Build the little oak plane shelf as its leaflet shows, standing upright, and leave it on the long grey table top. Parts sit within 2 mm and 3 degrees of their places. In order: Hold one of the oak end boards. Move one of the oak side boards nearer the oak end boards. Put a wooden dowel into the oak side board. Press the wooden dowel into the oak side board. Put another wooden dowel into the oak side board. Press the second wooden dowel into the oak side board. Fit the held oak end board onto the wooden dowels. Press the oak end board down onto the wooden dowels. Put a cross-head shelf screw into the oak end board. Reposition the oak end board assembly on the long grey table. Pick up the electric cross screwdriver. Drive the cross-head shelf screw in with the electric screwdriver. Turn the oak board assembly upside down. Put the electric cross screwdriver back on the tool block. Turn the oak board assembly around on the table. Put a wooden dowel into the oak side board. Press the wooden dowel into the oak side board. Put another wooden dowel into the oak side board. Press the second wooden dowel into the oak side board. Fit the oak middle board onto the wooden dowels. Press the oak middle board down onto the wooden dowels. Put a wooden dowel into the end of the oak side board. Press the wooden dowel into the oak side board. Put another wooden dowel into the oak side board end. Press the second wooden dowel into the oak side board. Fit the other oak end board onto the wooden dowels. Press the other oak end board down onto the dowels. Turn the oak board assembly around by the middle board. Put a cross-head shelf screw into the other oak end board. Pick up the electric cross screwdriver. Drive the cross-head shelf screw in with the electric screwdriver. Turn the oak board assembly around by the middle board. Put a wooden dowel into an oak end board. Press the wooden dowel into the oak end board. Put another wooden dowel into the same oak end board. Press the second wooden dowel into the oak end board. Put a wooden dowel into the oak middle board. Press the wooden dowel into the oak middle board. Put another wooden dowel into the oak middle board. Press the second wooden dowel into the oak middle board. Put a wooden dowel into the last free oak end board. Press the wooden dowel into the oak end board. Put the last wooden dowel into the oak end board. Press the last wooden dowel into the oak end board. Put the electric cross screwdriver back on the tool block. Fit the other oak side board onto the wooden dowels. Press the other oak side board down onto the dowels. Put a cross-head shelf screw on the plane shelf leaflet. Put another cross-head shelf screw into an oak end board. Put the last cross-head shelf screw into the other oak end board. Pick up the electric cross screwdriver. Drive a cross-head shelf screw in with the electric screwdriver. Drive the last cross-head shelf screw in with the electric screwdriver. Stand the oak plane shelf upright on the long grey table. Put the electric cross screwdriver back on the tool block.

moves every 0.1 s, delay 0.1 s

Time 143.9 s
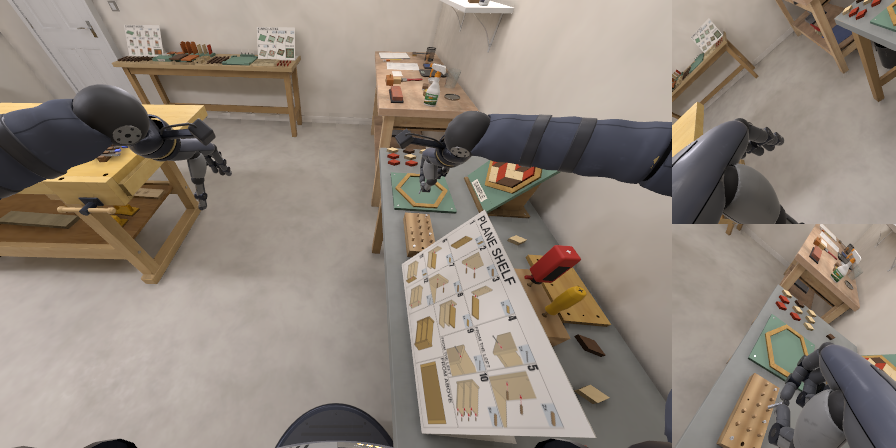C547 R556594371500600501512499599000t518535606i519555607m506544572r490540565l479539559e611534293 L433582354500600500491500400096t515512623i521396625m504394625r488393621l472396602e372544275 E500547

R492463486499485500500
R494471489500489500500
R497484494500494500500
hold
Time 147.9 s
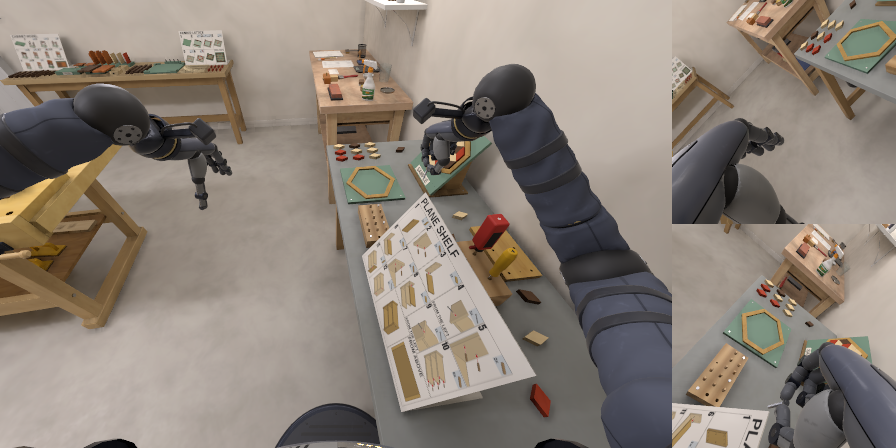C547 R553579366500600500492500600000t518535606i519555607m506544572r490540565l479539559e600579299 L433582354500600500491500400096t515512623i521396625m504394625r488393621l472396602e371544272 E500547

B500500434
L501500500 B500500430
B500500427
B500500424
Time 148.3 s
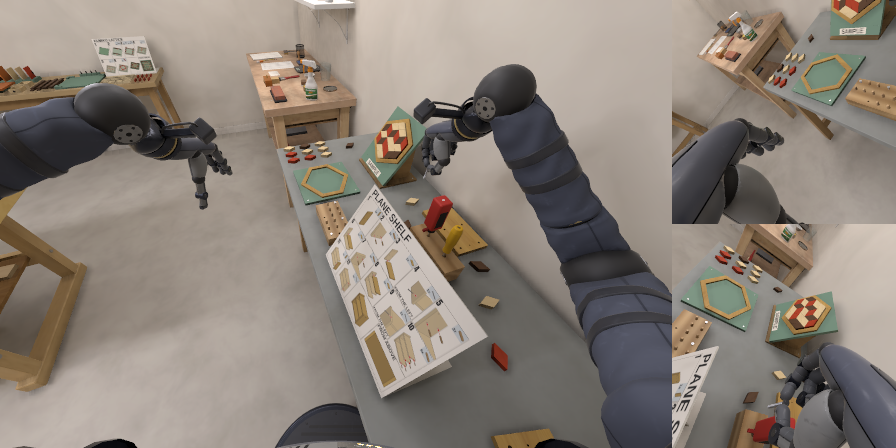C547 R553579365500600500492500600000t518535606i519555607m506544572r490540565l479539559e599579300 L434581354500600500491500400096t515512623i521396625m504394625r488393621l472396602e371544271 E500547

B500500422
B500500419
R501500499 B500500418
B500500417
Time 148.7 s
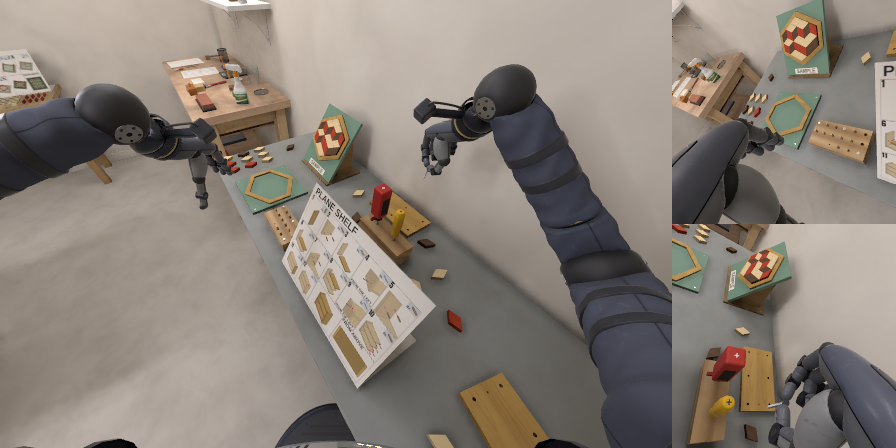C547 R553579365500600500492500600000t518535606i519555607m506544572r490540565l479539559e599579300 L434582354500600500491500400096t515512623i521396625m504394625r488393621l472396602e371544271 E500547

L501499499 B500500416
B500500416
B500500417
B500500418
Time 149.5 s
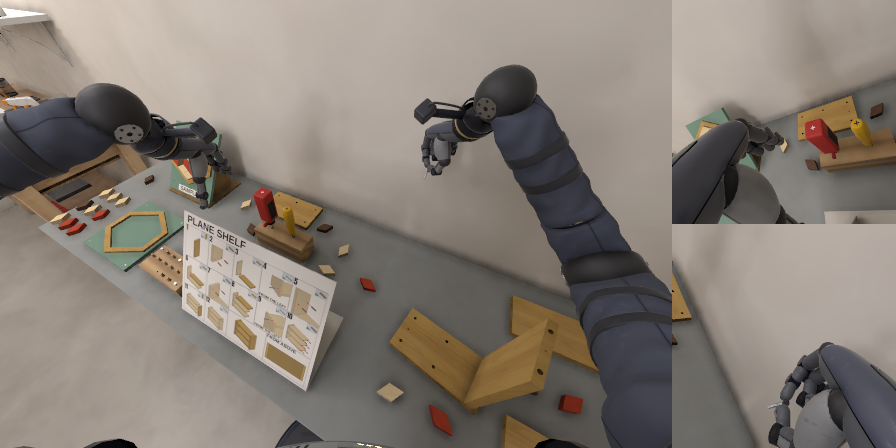C547 R553579365500600500492500600000t518535606i519555607m506544572r490540565l479539559e599579300 L434581354500600500491500400096t515512623i521396625m504394625r488393621l472396602e371544271 E500547

B500500430
R499499500 B500500434
L499500499 B500500438
B500500442
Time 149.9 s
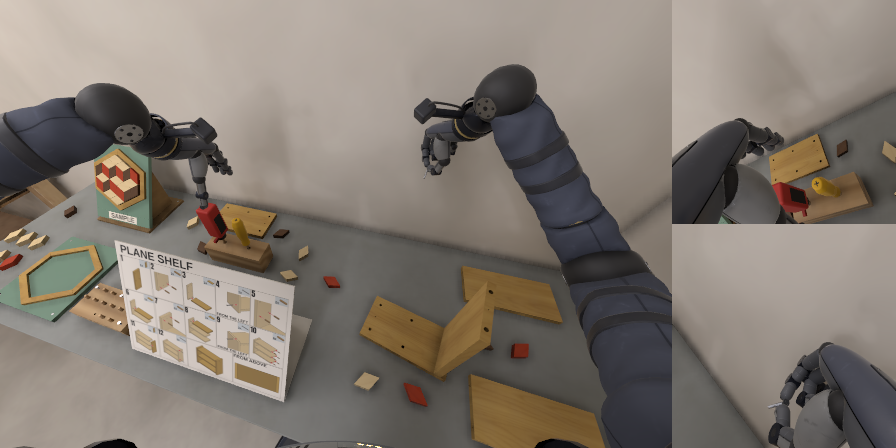C547 R553579365500600500492500600000t518535606i519555607m506544572r490540565l479539559e599579299 L434581354500600500491500400096t515512623i521396625m504394625r488393621l472396602e371544272 E500547

B500500447
B500500453
L499500500 B500500459
B500500464
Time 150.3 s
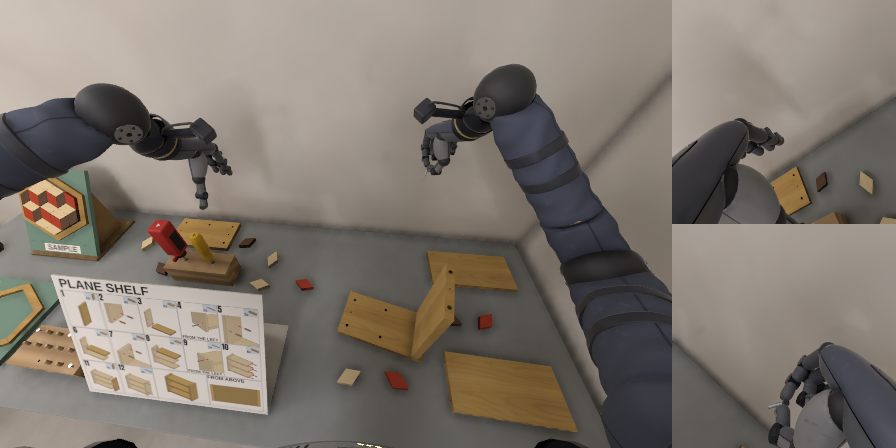C547 R553579366500600500492500600000t518535606i519555607m506544572r490540565l479539559e600579299 L434581354500600500491500400096t515512623i521396625m504394625r488393621l472396602e371544273 E500547

B500500469
R499500500 L499500499 B500500476
R499500500 B500500482
R498500500 L499500499 B500500489
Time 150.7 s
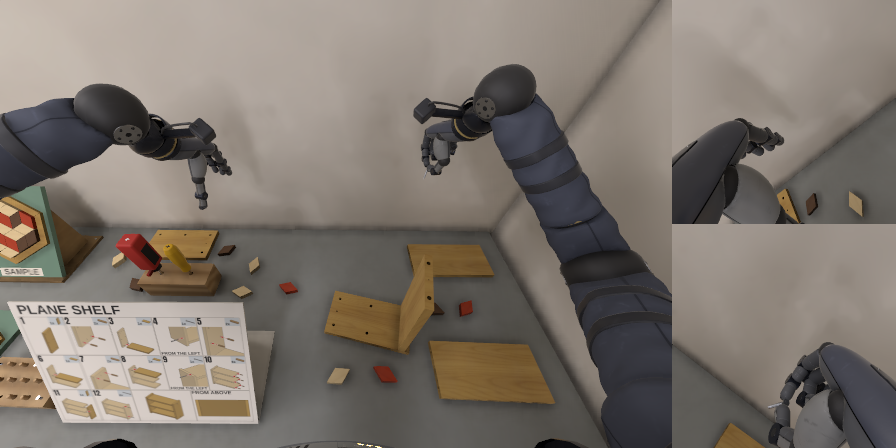C547 R553579366500600500492500600000t518535606i519555607m506544572r490540565l479539559e601579298 L433581354500600500491500400096t515512623i521396625m504394625r488393621l472396602e372544274 E500547

B500500495
B494500494
B481500484
B466501472
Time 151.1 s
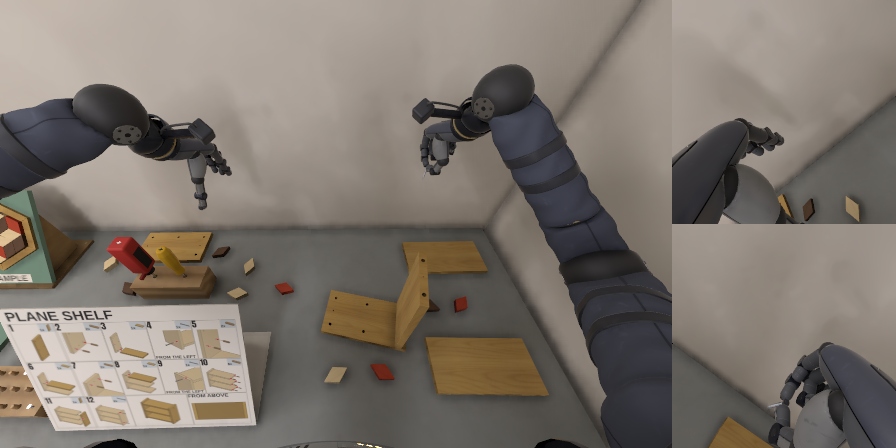C547 R553580365500600500492500600000t518535606i519555607m506544572r490540565l479539559e601579297 L433582354500600500491500400096t515512623i521396625m504394625r488393621l472396602e372544274 E500547

R503496493 B454502461
L503495492 B447502456
R502496493 L502496494 B445502455
B448502457
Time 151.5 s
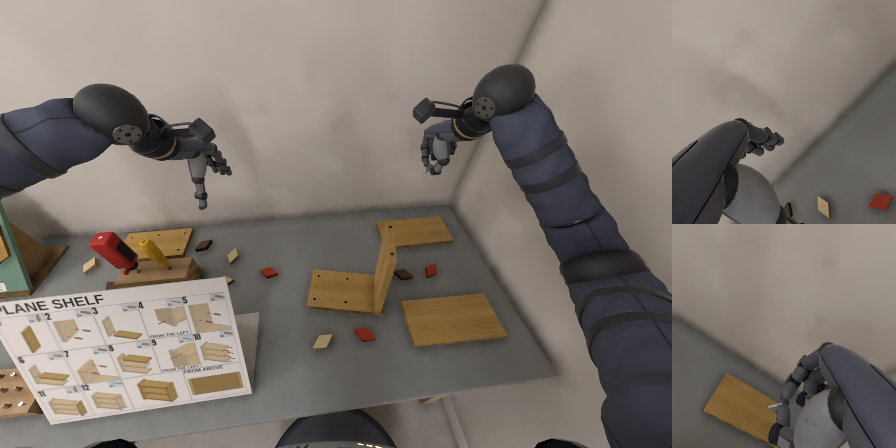C547 R553579366500600500492500600000t518535606i519555607m506544572r490540565l479539559e599579303 L433581354500600500491500400096t515512623i521396625m504394625r488393621l472396602e370544276 E500547

B456502463
B469501475
B484500488
R498502504 L498502503
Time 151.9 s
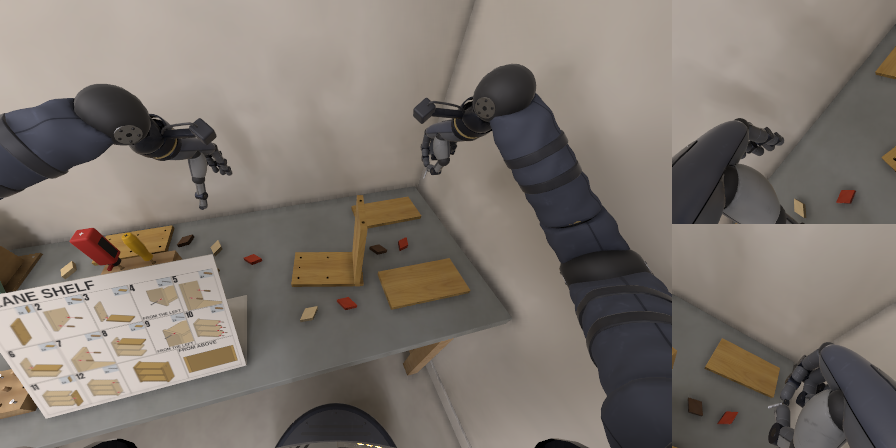C547 R553579366500600501492499600000t518535606i519555607m506544572r490540565l479539559e601579300 L433581354500600500491500400096t515512623i521396625m504394625r488393621l472396602e372544277 E500547

hold
hold
hold
hold
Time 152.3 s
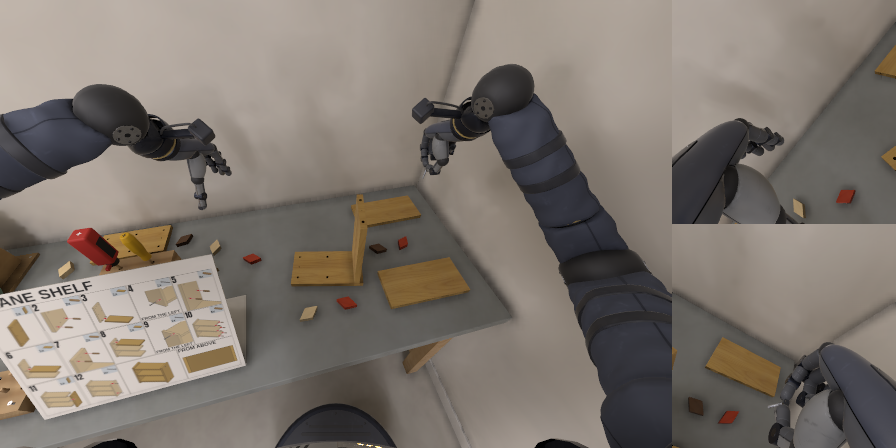C547 R552579366500600500492500600000t518535606i519555607m506544572r490540565l479539559e601579296 L433582354500600500491500400096t515512623i521396625m504394625r488393621l472396602e372544274 E500547

hold
hold
hold
L508502499502509501500t500495502i500505501m500505500r500506500l500503502
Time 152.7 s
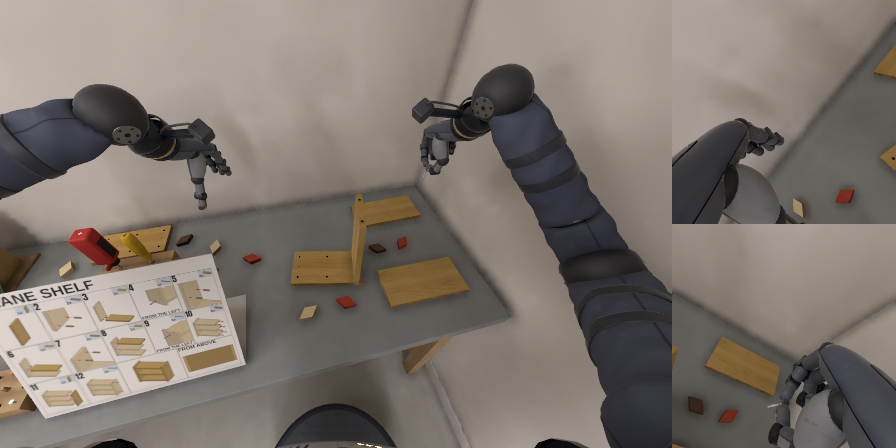C547 R552579366500600500492500600000t518535606i519555607m506544572r490540565l479539559e601579297 L433581354500600500491500400096t515512623i521396625m504394625r488393621l472396602e372544275 E500547

L517503495504518502500t500488502i500512501m500512500r500513500l500509505
L522504493506522502500t500488501m500512500r500512500
L524504493507525502500t500489500i500506499m500512500r500512500l501509504
L525505493506526502500i500507499m500512500r500512500l501510503
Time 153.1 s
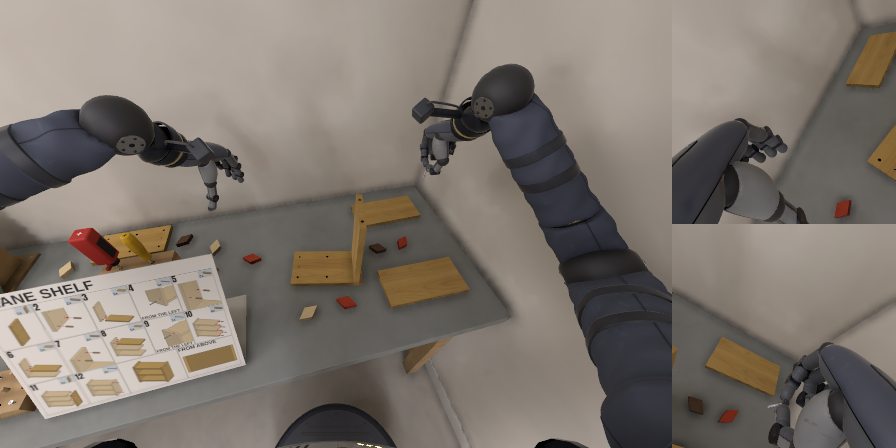C547 R552579366500600500492500600000t518535606i519555607m506544572r490540565l479539559e601579298 L441583352498600507464506407080t515502625i521408626m504406625r488406621l472404607e372545275 E500547

L525507493506526502500i500509500m500512500r500512500l500511502
L527508491508526501500t500497499i500510500m500512500r500512500l500512501
L528508488509525501500t500491500i500511500m500505500r500505500l500505500e500505501
L529509487509525500500t500489500i500504500m500505500r500505500l500505500e500503501
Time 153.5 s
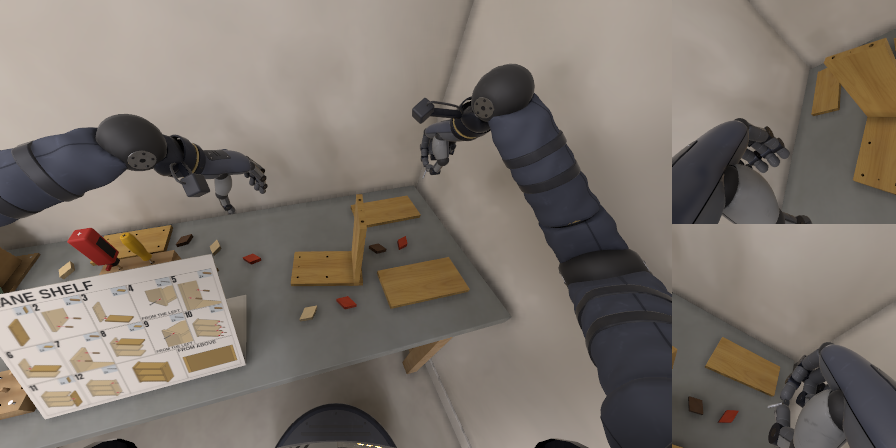C547 R552579366500600500492500600000t518535606i519555607m506544572r490540565l479539559e601579297 L452586349500598519430514429060t515495625i521419626m504421626r488421621l473418609e372548275 E500547

L530510486510525499500t500491500i500504500m500503500
L531511485511525499500t500497499i500505499l500503500
L532511484512524498500t502478496i500515497m500508498
L533511482513523496500t500496500i500502500m500502500
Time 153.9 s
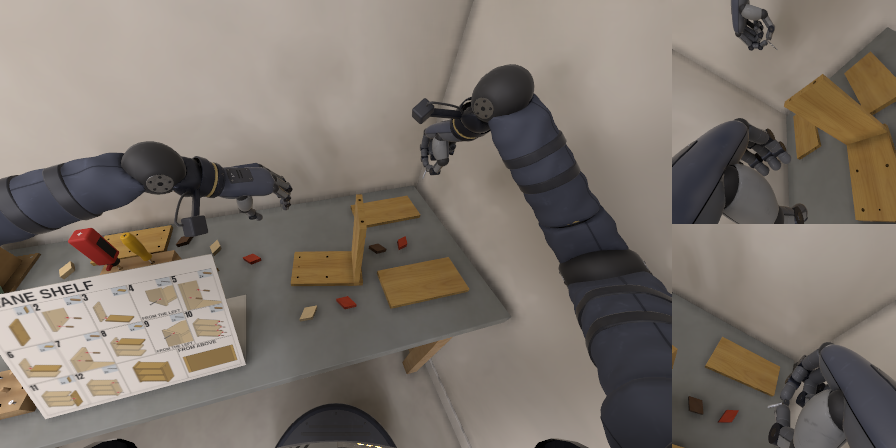C547 R552579366500600500492500600000t518535606i519555607m506544572r490540565l479539559e601579297 L466590343510594533410523464044t515484624i521426625m504425625r488424621l472422609e373551276 E500547

L533512480513523495500i500496500m500499500
L535512478514522494500t499508501i500492501
L536512478515521492500
L537512477517519491500e508517509
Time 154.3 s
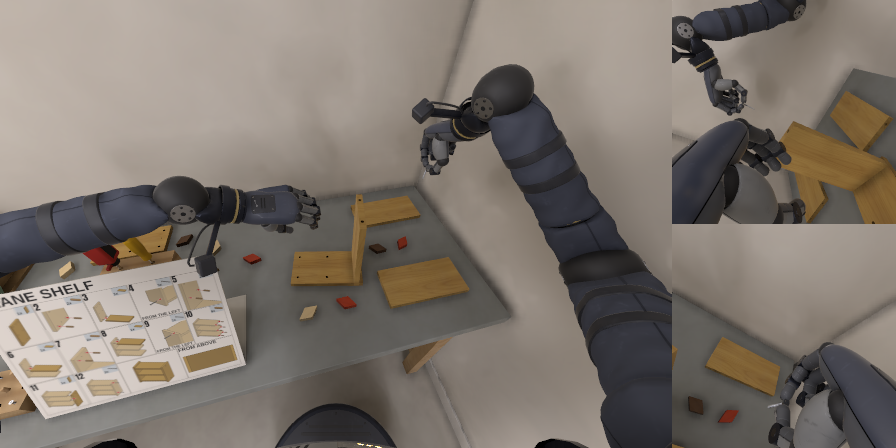C547 R552579366500600500492500600000t518535606i519555607m506544572r490540565l479539559e601579297 L483595335531584545406534502040t515481624i521425625m504425625r488424621l472422609e374557279 E500547

L538512477518517490500
L534511480516513489500
L529510483514508489500
L528510484514506490500
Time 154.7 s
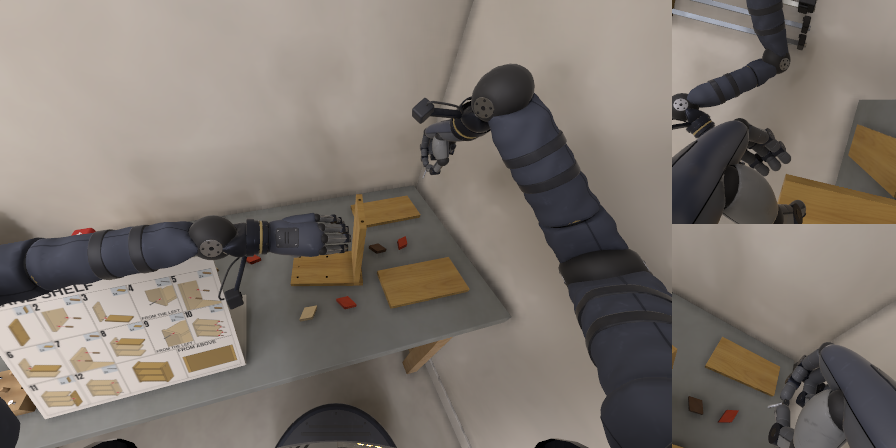C547 R552579366500600500492500600000t518535606i519555607m506544572r490540565l479539559e601579297 L499600326554565554416543532041t515481624i521425625m504425625r488424621l472422609e378566283 E500547

L531514486517503489500e519512518
L533519490520498488500e524512523
L531524497523491491500e530525521
L526527501522486494500
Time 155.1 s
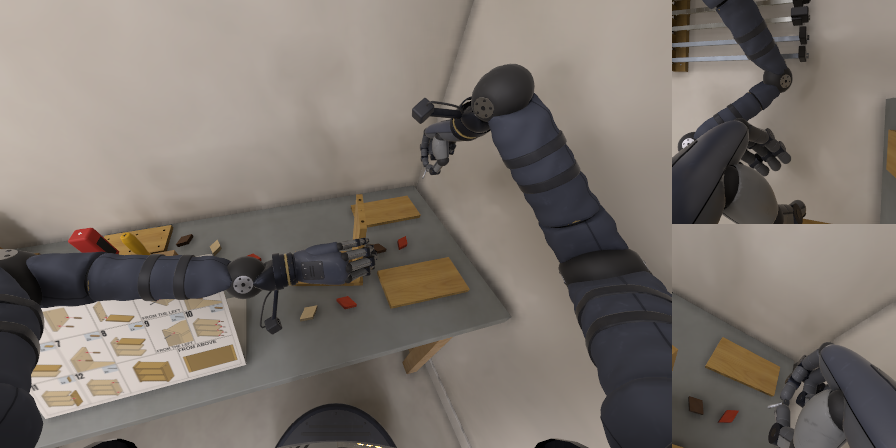C547 R552579366500600500492500600000t518535606i519555607m506544572r490540565l479539559e601579297 L513606321563539568423546545041t515481624i521425625m504425625r488424621l472422609e386573290 E500547

L518529506520482499500
L511531509518480503500
L506531510516479508500
L503530509514479511500e530525503
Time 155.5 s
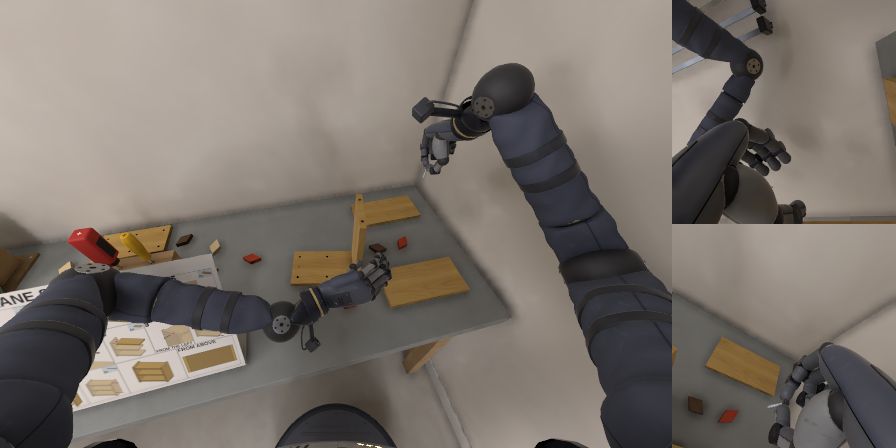C547 R552579366500600500492500600000t518535606i519555607m506544572r490540565l479539559e601579297 L519618325541516590412534534041t515481624i521425625m504425625r488424621l472422609e401589294 E500547

L499528509512479514500e529520503
L496526509510480515500
L495521509508483515500
L494515508507486513500
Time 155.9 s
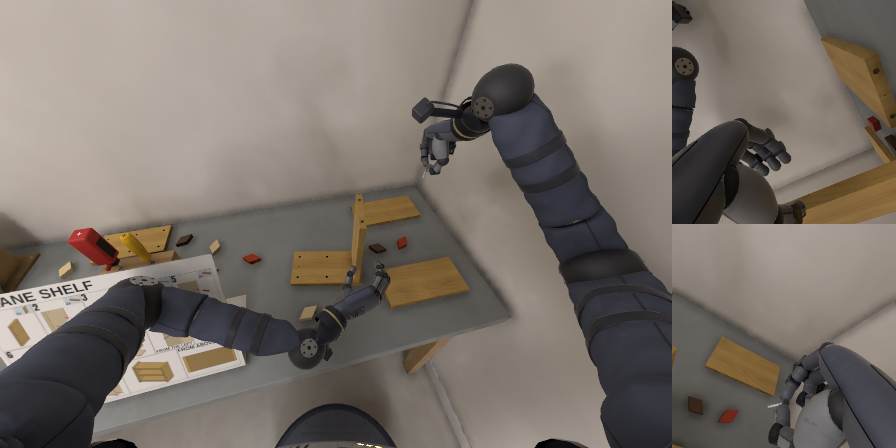C547 R552579366500600500492500600000t518535606i519555607m506544572r490540565l479539559e601579297 L517630329509505599401510509041t515481624i521425625m504425625r488424621l472422609e413599294 E500547

L496508505504492508500
hold
hold
hold
Le497509490
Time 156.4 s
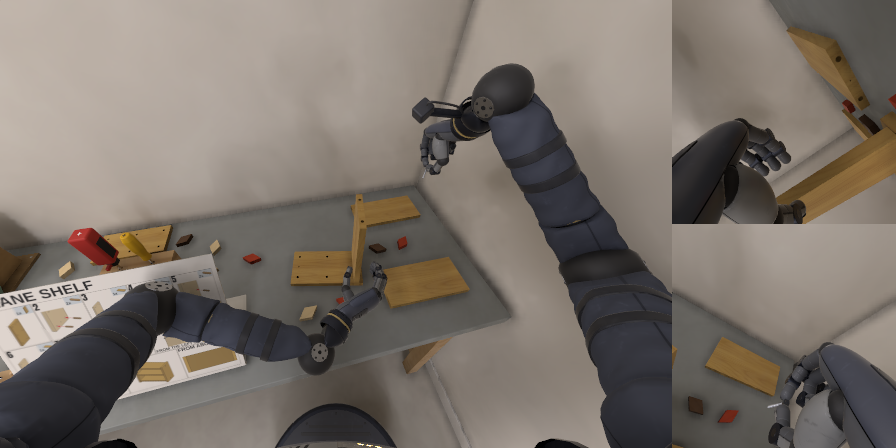C547 R552579366500600500492500600000t518535606i519555607m506544572r490540565l479539559e601579297 L516633331499500600400499499041t515481624i521425625m504425625r488424621l472422609e418603294 E500547

Le493519479
Le492522474
Le494522472
Le496521471
